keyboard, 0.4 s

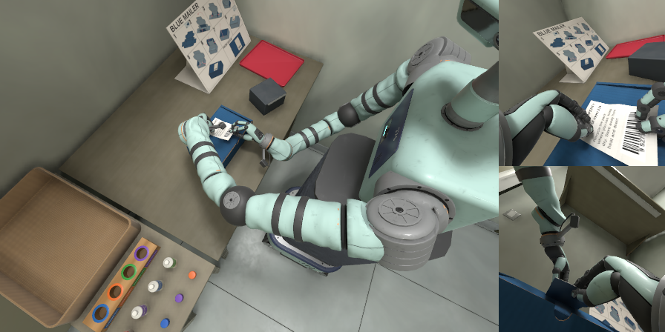R -27 723 481, -90 36 24, -27 -90 36, 0, tips 12 33 104, 18 41 105, 3 45 105. L -108 738 502, 33 93 16, 42 1 -91, 2, tips 13 -32 104, 18 -47 105, 4 -45 103. Base. Camera 1574, 4 91 42, 100 -5 0

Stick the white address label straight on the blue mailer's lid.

R> a1 r6 w3 thumb -1 -4 1 index 0 2 0 middle 0 3 0 L> z4 middle -1 -3 2
